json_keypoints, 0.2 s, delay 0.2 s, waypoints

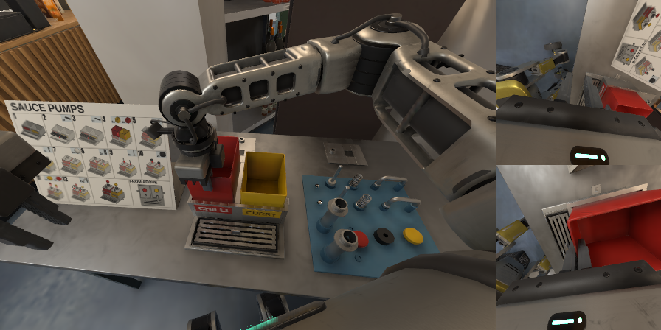R 372 -7 924, 0 -1 -100, 93 -38 0, 3. L 281 200 1032, 0 0 -100, 92 -38 0, 22. Base. Head -17 49. Camera 115 -23 1266, 63 -19 -75, -29 -96 0
{"right": {"points": [372.8, -6.6, 1044.5, 361.9, -3.0, 924.5, 382.9, -11.5, 924.5]}, "left": {"points": [280.9, 200.1, 1151.8, 300.0, 191.8, 1031.7, 261.2, 208.0, 1031.8]}, "base": [0.0, 0.0, 0.000], "head": [-0.299, 0.851]}

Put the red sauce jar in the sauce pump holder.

{"right": {"points": [372.8, -6.6, 1000.5, 363.2, -3.4, 880.5, 381.6, -11.1, 880.5]}, "left": {"points": [279.5, 199.8, 1151.2, 298.9, 191.9, 1031.2, 260.1, 208.5, 1031.2]}, "base": [-0.1, -0.1, 0.000], "head": [-0.310, 0.849]}
